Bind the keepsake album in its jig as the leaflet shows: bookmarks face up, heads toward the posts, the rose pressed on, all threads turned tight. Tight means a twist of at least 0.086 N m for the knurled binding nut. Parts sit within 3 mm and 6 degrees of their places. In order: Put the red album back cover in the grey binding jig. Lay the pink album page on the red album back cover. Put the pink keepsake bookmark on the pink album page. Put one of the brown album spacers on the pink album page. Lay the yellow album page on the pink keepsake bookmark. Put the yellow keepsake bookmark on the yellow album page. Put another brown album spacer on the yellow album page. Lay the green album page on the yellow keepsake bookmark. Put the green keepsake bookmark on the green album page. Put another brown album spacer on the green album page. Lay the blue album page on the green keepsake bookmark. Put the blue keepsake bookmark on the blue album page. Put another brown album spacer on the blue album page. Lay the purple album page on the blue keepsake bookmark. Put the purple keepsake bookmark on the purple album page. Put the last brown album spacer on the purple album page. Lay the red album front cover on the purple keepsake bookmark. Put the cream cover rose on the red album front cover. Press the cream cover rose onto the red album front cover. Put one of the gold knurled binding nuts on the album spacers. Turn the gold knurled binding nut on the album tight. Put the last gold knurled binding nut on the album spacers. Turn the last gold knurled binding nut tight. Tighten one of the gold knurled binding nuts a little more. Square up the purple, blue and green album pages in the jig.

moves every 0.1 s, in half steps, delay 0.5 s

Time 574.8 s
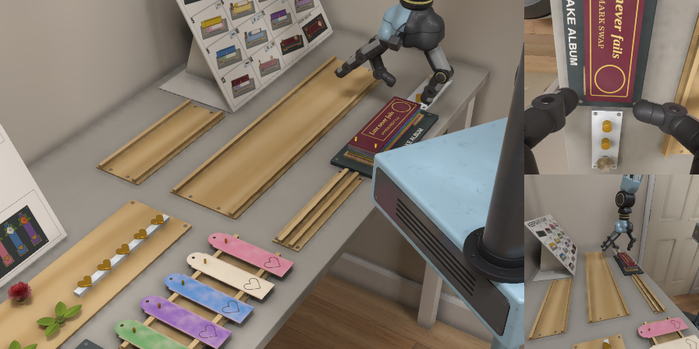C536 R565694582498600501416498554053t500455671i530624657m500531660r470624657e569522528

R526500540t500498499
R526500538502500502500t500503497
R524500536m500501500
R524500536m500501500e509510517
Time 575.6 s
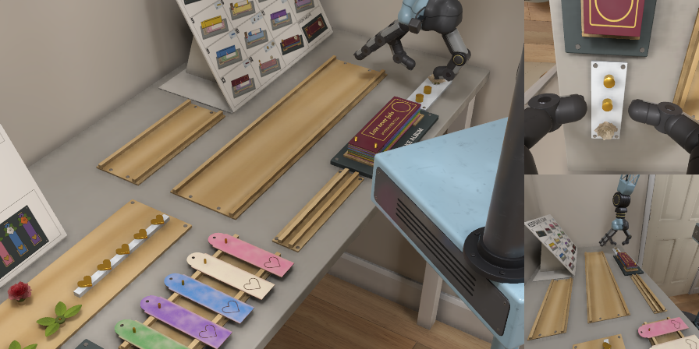C536 R576694599497600502416497554038t500465659i530625657m500526660r470625656e577526537

R516500525e511508513
R517498523
R515500521
R511504519
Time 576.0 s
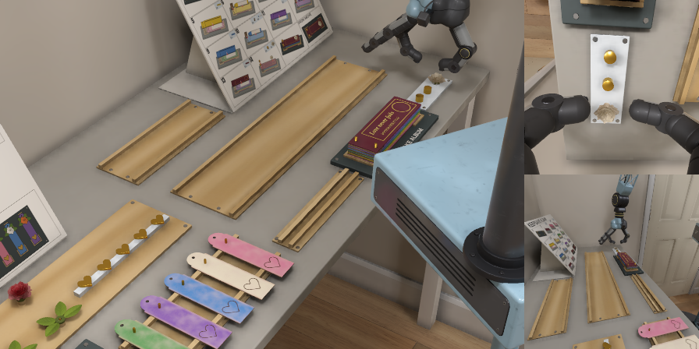C536 R581694607497600502416496554035t500469658i530625657m500527660r470625657e580529541

R509508515
R507516510
R505524508
R504532506
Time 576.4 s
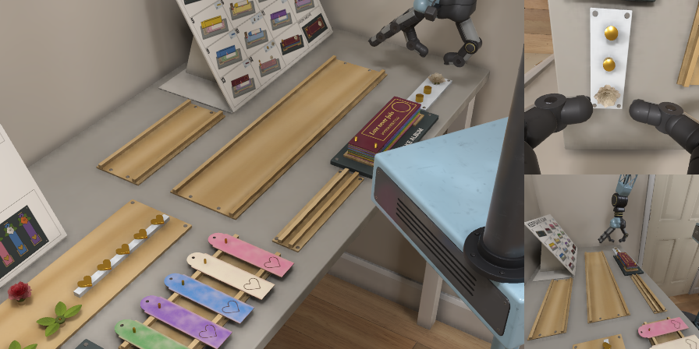C536 R585694611496600503416495554034t500470658i530625657m500527660r470625657e581530543

R502534502
R500526500
R500518500
R500510500
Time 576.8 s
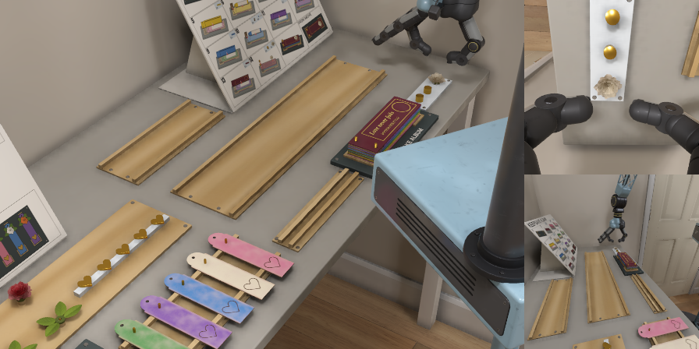C536 R587696615496600503416495554034t500470658i530625657m500527660r470625657e582533546

hold
hold
hold
R500504500
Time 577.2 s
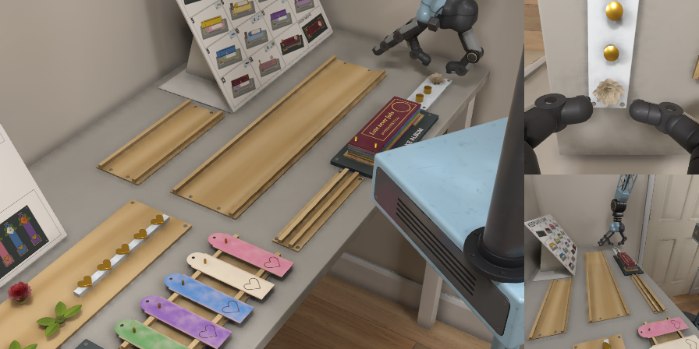C536 R587702616496600503416495554034t500470658i530625657m500527660r470625657e583537550

R502510500t500501500m500498500
R502516500500502502500t500500499m500499500
R502520500t500502499i500496503m500496499r500498502
R502522500t500501500i500499500m500499500r500499500
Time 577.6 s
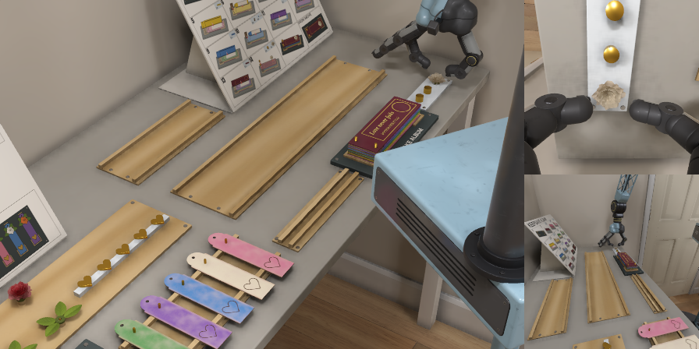C536 R587703616496600503416495554034t500470658i530625657m500527660r470625657e583537551

R500520500t500504500m500496500
R500514500t500507500i500502498m500496500
R500506500t500510500i500502499m500495500r500503497
Rt500509500m500495500
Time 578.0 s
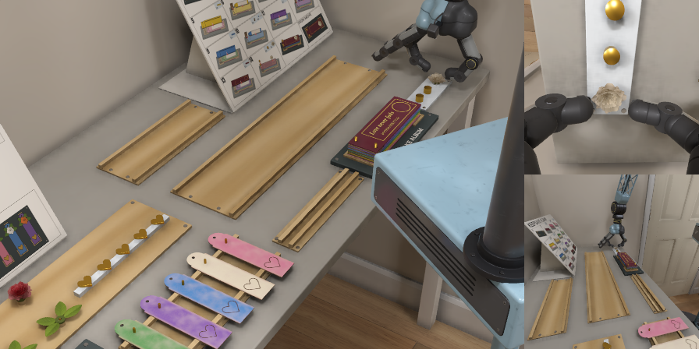C536 R587706616495600503416494555033t500470658i530625657m500526660r470625657e584539552

Rt500498500m500499500
Rt500499498i500495504m500496498r500502498
Ri500493506r500499501
Rt500502498i500493506m500495498r500497503
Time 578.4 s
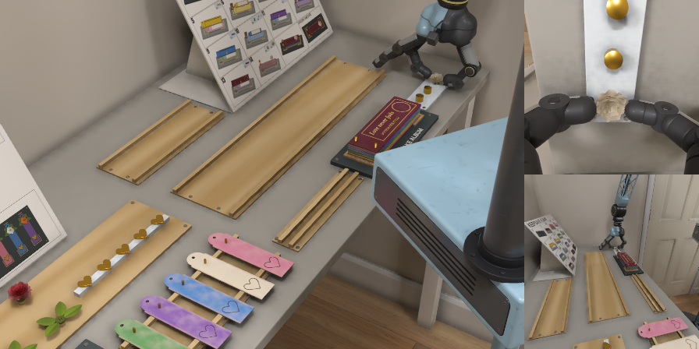C536 R588710616495600503416494555023t500475658i530625657m500522660r470619662e585541555

Ri500492506r500497502
Ri500492506m500497499r500497502
Ri500492506r500497502
R500496500i500492505r500495504
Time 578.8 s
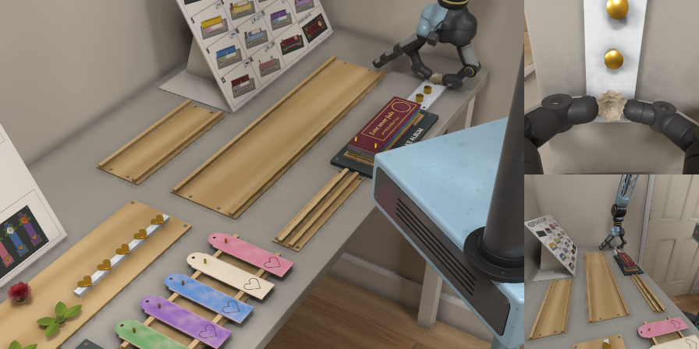C536 R587709616495600503416494555023t500475658i530623659m500521660r470619662e585541555

R500490500m500497499r500494504
R500484498i500495503r500496503
R500480498i500496502r500500499
R500480500t500503500r500499500
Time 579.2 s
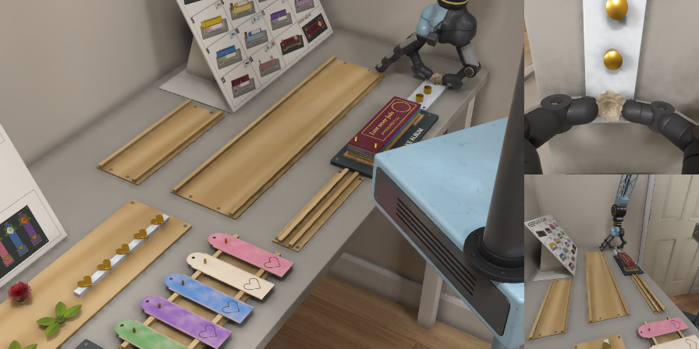C536 R587709616495600503416494555021t500475657i530614665m500520659r470615665e585541555

R500486502
Rr500495503
R500498500m500497499
Rm500496499
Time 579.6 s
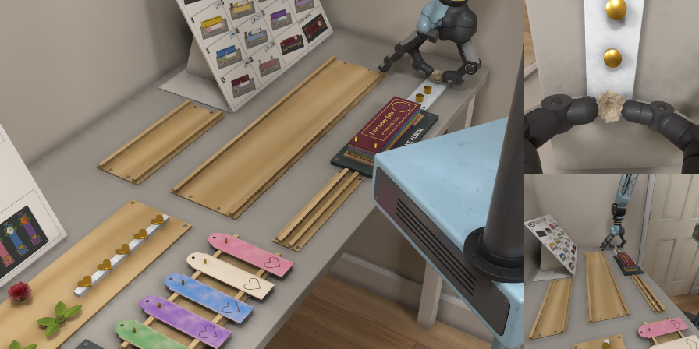C536 R587707616495600503416494555021t500475657i530608669m500519659r470610669e585540554

hold
R500498500
R500490500
R498480496
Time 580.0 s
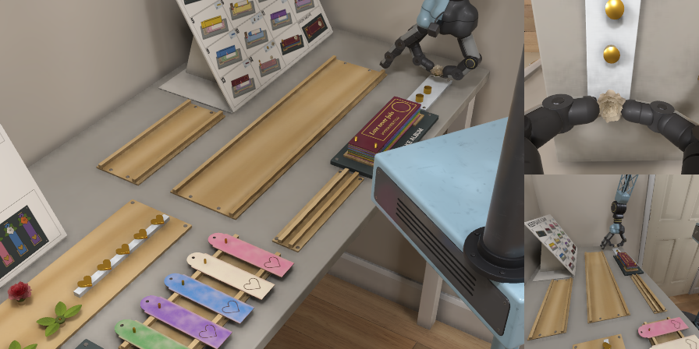C536 R587705616495600503416494555020t500476658i530605671m500519659r470608670e585538552

R487470481500500498500
R476464464
R461468443498500498500
R452476427496498498500e459466451
R445488416496498496500
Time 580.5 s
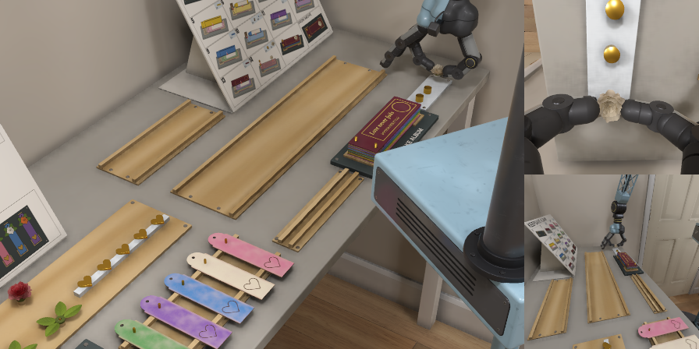C536 R587704616495600503416494555019t500476658i530605671m500519660r470605671e585538551

R441496412
R441500412498500496500
R445502416496500496500
R452508427
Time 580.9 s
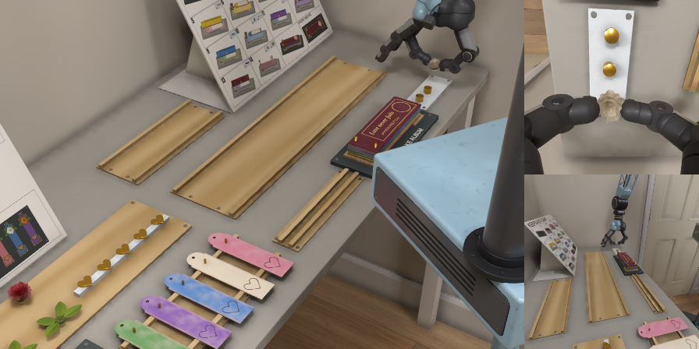C536 R583697609496600503416495555019t500476658i530605671m500518660r470605671e581531544

R463512444498500498500
R480510465
R489508483
hold
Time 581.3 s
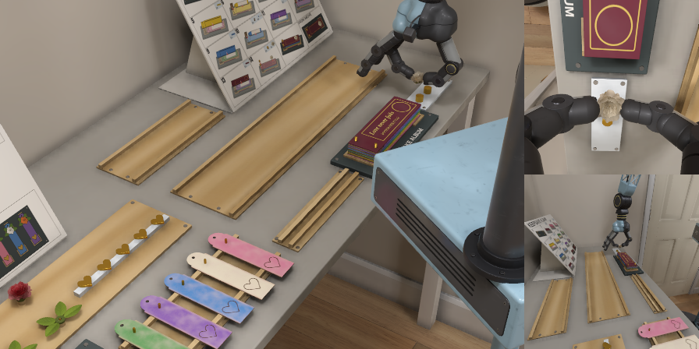C536 R569696588499600501416498554019t500476658i530605671m500518660r470605671e569525532

hold
hold
hold
R500502502t500504499i500503498m500496499r500503498
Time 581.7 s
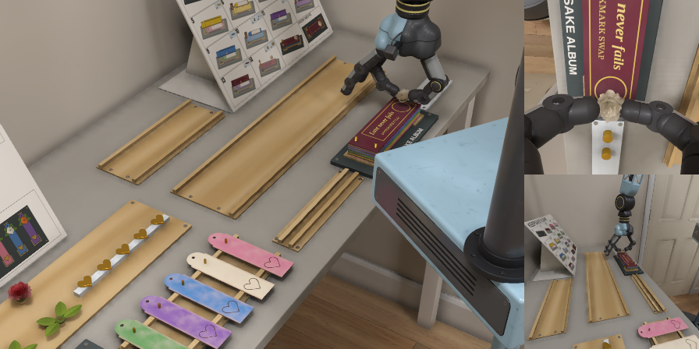C536 R563698578500600500416500554019t500476658i530605671m500518660r470605671e565524529

R498504502i500506497r500506496
R498506502i500508496r500507495
R500508502i500507496m500495498r500507496
Rr500505497
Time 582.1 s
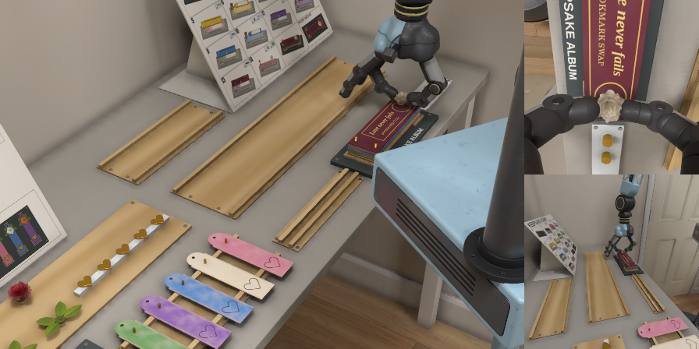C536 R563698578500600500416500554019t500476658i530605671m500518660r470605671e565524529

R500506500m500496498r500502499
Rt500501500i500499500m500499500r500498501
Rt500499500i500499501m500501500r500497502
hold
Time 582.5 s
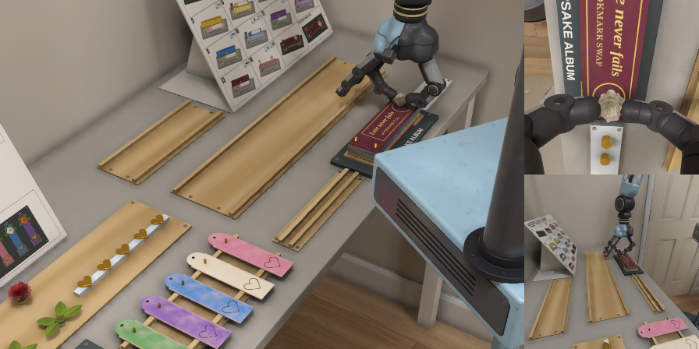C536 R562699578500600500416500554018t500477658i530613667m500519660r470611667e565525530

Rt500498500m500501500
Rm500501500r500499500
Rt500496500m500504500
hold
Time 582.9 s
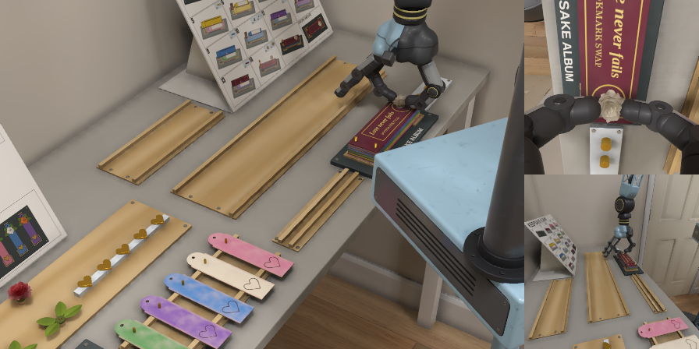C536 R562700578500600500416500554018t500477658i530613666m500519660r470613666e565526531

Ri500502499m500504500r500503498
Rt500499500i500506495r500508495
Ri500507494r500509493
Ri500505496r500509493
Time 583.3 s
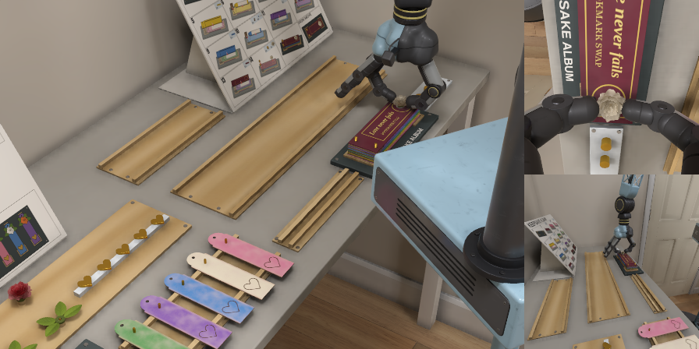C536 R562700578500600500416500554021t500476658i530614666m500520661r470611667e565525531

Ri500505496r500506495
Ri500505496r500505496
Ri500505496
R500496500i500505495
